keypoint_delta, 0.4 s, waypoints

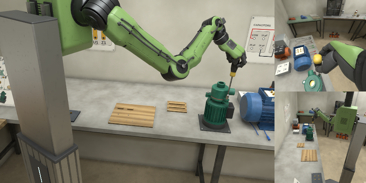R 465 387 1067, 29 86 43, 72 10 -69, 30, tips 14 25 125, 24 70 126, 6 69 124, -10 43 56. Base. Camera 767, 1 46 89, 100 -2 0

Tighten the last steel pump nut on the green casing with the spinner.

R548482542392531403424533437t500497500i500502500m500502500r500498505 B500500500
